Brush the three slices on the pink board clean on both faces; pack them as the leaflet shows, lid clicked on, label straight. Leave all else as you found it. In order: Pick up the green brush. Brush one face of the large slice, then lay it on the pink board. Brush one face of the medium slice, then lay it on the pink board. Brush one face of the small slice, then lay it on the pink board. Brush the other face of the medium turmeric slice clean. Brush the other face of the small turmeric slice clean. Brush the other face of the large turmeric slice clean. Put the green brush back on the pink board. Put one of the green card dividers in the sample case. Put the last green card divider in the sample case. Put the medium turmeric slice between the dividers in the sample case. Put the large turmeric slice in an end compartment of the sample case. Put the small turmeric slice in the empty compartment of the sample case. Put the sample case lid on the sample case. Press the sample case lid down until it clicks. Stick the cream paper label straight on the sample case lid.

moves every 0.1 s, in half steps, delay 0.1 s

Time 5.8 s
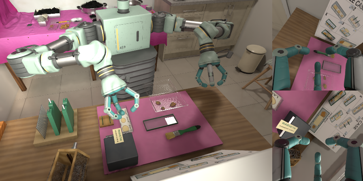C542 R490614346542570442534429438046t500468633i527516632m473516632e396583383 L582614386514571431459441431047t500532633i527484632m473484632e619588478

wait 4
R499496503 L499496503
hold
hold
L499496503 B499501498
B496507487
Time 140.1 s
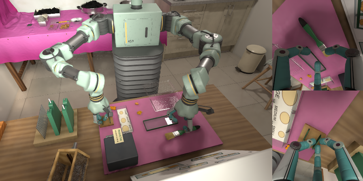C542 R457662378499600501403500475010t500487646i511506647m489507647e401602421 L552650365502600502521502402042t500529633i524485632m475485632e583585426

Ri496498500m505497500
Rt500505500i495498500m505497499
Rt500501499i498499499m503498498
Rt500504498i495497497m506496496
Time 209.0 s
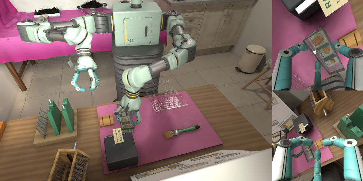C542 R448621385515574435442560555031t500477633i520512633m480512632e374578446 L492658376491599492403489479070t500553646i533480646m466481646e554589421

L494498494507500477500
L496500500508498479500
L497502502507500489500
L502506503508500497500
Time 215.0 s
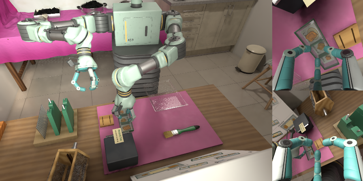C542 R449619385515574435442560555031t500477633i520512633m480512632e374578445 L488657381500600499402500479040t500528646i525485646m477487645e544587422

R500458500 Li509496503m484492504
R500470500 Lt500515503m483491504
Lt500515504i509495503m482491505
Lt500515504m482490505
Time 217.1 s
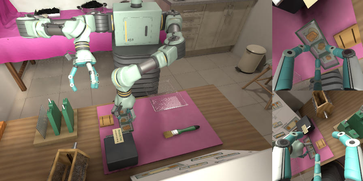C542 R448613385515574435442560555123t500433649i561535650m439535649e374574446 L488657380501600499402501479048t500533646i527484647m472485646e543587422

Lt500509502
Lt500508502i506498501
Lm484487504
R509504495502502499500t500511500i493496500m507496500 L501524506t500507502
R518514487502504496500t500513500i490494500m510494500 L501510506t500500501i498502499m499498501
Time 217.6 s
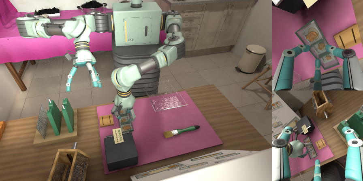C542 R448613385515574435442560555142t500418647i570541647m429541647e374574446 L488657380501600499402501479048t500533646i528484647m472485646e543587422

R530524479505508492500i490494499m509495499 L510492508499500498500t500495499i492505498m507503499
R536530475506510491500t500507499i491495499m508496499 L521476511494500499500t500492498i487507496m511506497
R540534473506512491500t500505499i491495499m508495499 L539458514488500500500i490505497
R545536470507514489500t500505500i489494500m509494500 L554446519485500502500t500502501i505497502m496498501
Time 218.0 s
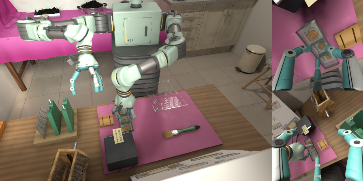C542 R453618380515576437448560560119t500433647i558533646m441534647e379576439 L489656381502600498402501479033t500527645i520488644m479488645e548584421

R550542467507516489500t500505500i489494500m510494500 L566444520480500503500i509495503
R551544464509516488500t500507500i489493500m510494500 L572450521480500503500
R551546461509516488500t500508500i489494500m510494500 L576456521479500504500e598474510
R550544462509516488500t500508500i489494500m510494500 L576460521479500504500e596482514
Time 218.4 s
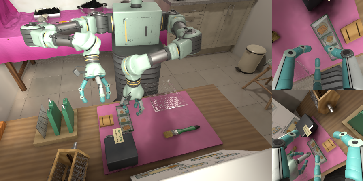C542 R461625374514578439458560568095t500440647i545526646m452527647e387580431 L500647384500599487402497479044t500530647i526485647m474485647e565577423

R550544462509516488500t500508500i489494500m510494500 L579462522479500504500e597480520
R551544464507516489500t500508500i490494500m511494500 L579460522478502502500e590478524
R547542466507516489500t500508500i490494500m511494500 L580462523478502502500e589476530
R545536470505514490500t500511500i490494500m511494500 L580462523478500502500e589480534
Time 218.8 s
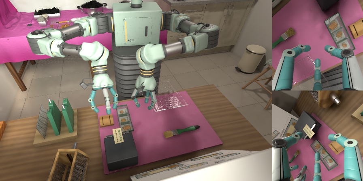C542 R470634368514580442469559574071t500450647i533519646m464520647e396585424 L514640387498596473402493480046t500531647i527484647m473485647e582573427

R537530472506514491500t500512500i490494500m511494500 L579464522479500504500
R533526477505512492500t500512500i490494500m511494500 L579464522479500504500
R523520484504508495500t500512500i496498500m510494500 L579466522478500502500
Rt500512500i496498500m505497500 L580466523478500502500
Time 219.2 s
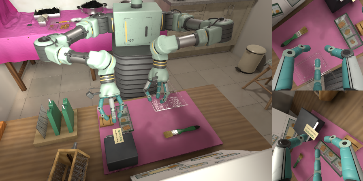C542 R476640363514582444479557579044t500463647i522513646m476514647e403589420 L527634390496592461402488482046t500531647i527484647m473485647e598569435

R504502500t500512500i497498500m504498500 L580466523478500502500
R501498502499500498500t500501499i497498499m503498499 L580466523479500504500
Rt500503498i492495497m508495497 L581466521478500502500
Rt500502500i501500500m501500500 L581466521478500502500
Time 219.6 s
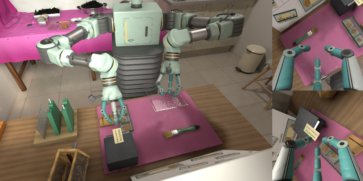C542 R477641362514582445480557579031t500473646i519511646m482510647e403590419 L541628394495586448403484483046t500531647i527484647m473485647e613568445

R501496502t500506499i497498499m503498498 L575468519479500501500
Rt500506499i497498499m504498498 L569472521480500503500
Rt500501501i501501501m498501501 L562474516482500502500
Rt500499501i500500501m499500501 L553478514485500502500
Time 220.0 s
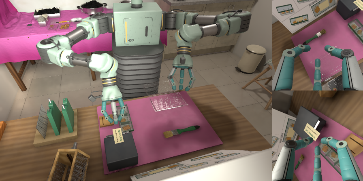C542 R478641362514582444480557579020t500479645i515509645m486508644e403590419 L554623397494578438403481486046t500531647i527484647m473485647e625570458

Rt500502499i497498499m502499499 L538482512489500502500
Rt500501500i502501501m497502501 L521490508
hold
hold
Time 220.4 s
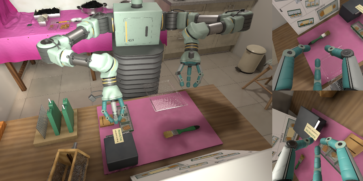C542 R478641362514582444480557579021t500479646i515509645m485509645e403590419 L561620398493574433403479487046t500531647i527484647m473485647e630571464

hold
hold
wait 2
R498496504 L497498502
R496496505
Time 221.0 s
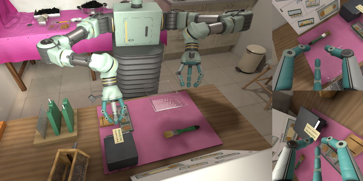C542 R478641362514582444480557579026t500479646i518510646m482510646e403590419 L561620398493574433403479487046t500531647i527484647m473485647e630571464

hold
hold
hold
R501516494
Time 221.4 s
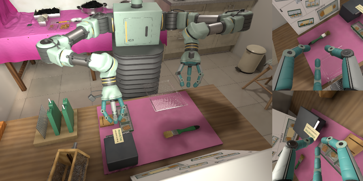C542 R477641362514582444480557579026t500479646i518510646m482510646e403590420 L561620398493574433403479487046t500531647i527484647m473485647e629571464

R502534487498498501500
R504546476
R504538469500496500500 L498498501
R507520465500498500500
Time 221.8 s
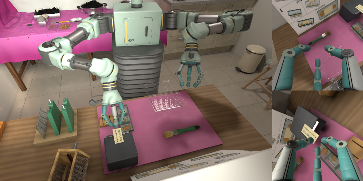C542 R478647358515582444479558579026t500479646i518510646m482510646e405594419 L561620398493574433403479487046t500531647i527484647m473485647e629571464

R507504470
R508488479
R504480488
R501482494
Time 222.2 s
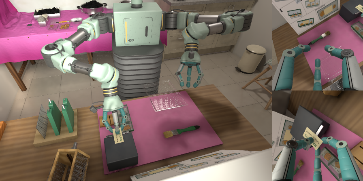C542 R479647354515582445478557579026t500479646i518510646m482510646e407594418 L560620398493574433403479487046t500531647i527484647m473485647e629571463

hold
hold
hold
Rt500504500i496498500m504498500
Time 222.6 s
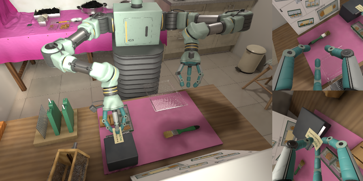C542 R479646353515582444478558579026t500479646i518510646m482510646e407594417 L560620398493574433403479487046t500531647i527484647m473485647e629571463

hold
Rt500504500i496498500
Rt500504500i496497500m504497500
Rt500504500i496497500m504497500
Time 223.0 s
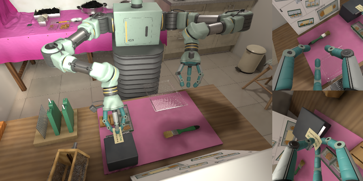C542 R479646353515582444478558579017t500483646i514508647m486508647e407594417 L560620398493574433403479487046t500531647i527484647m473485647e629571463

Rt500504500i496497500m504497500
Rt500504500i495498500m505498500
Rt500504500i495498500m505498500
Rt500504500i495498500m505498500
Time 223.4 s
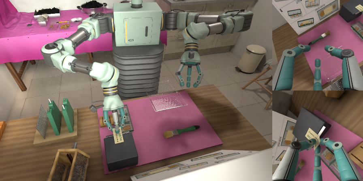C542 R479646353515582444478558579006t500488646i509505647m491506647e407594417 L560620398493574433403479487046t500531647i527484647m473485647e629571463

Rt500504501i495497500m505497500
Rt500504500m505497499
Rt500502498i496497497m504497497
Rt500506495i491494493m509495493
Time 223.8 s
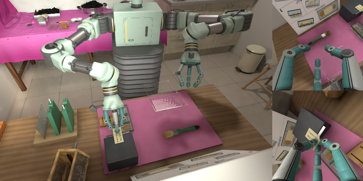C542 R479646353515582444478558579001t500490647i507504648m493504648e407594417 L560620398493574433403479487046t500531647i527484647m473485647e629571463

Rt500510494i486492490m514492490
R499484503e505488497
R499464503e505476497
R500436507e502460496
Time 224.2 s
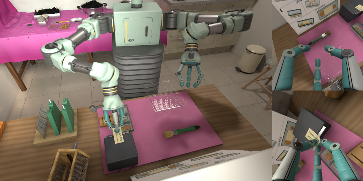C542 R479645353515582445478557579000t500491646i506503646m494503646e407592417 L560620398493574433403479487046t500531647i527484647m473485647e629571463

R501412516e500448500
R507426542497502499500
R515466578494502499500
R524516607492504498500
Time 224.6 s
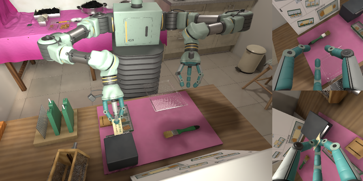C542 R480633359515581443479559578000t500491646i506503646m494503646e406584418 L560620398493574433403479487046t500531647i527484647m473485647e629571463

R525544621489504497500
R524550612491504496500
R520546593493502497500e515516493
R514532564496502498500e516494492
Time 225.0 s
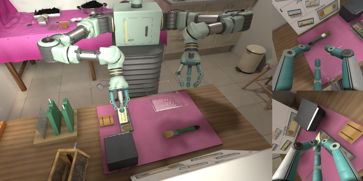C542 R484641378515577438482564575000t500491646i506503646m494503646e406588418 L560620398493574433403479487046t500531647i527484647m473485647e629571463

R508516535e515484493
hold
hold
hold
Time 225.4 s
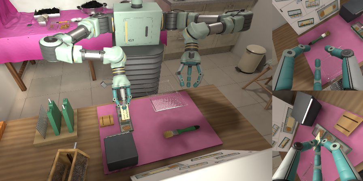C542 R485643383515577437483564575000t500491646i506503646m494503646e408586417 L561620398493574433403479487046t500531647i527484647m473485647e629571463

hold
R498498501
hold
R498498501
R498498501
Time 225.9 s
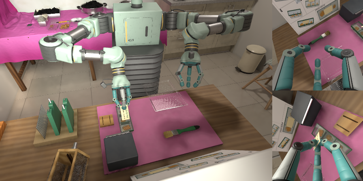C542 R485643382515577438483564575000t500491646i506503646m494503646e407586417 L560620398493574433403479487046t500531647i527484647m473485647e629571463

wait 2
R496510505e500494500
R495520508498498501500e508474497
R495528508e514470496
R498524504e516470495
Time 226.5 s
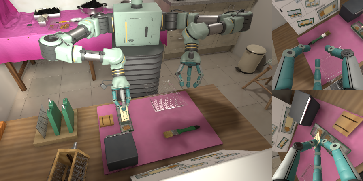C542 R485646383515576437482565574000t500491646i506503646m494503646e408583417 L560620398493574433403479487046t500531647i527484647m473485647e629571463

R499522506503500501500e511484495
R497516507508500502500
R496514509517500504500
R497516511524500504500
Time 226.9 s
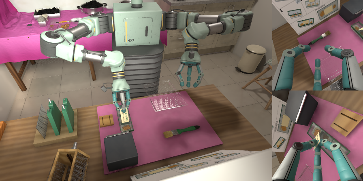C542 R484650384514579440481561577000t500491646i506503646m494503646e410580417 L561620398493574433403479487046t500531647i527484647m473485647e629571463

R499518510528500507500
R498520508529500505500
R498516504531500509500
R498510501536500508500
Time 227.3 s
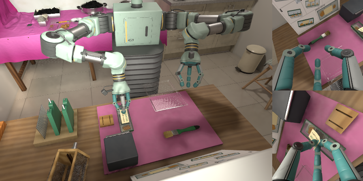C542 R484654385511589455479546586000t500491646i506503646m494503646e411581416 L561620398493574433403479487046t500531647i527484647m473485647e629571463

R499504498539500509500
R501502497539500509500
R501502497539500509500
R501506497539500509500
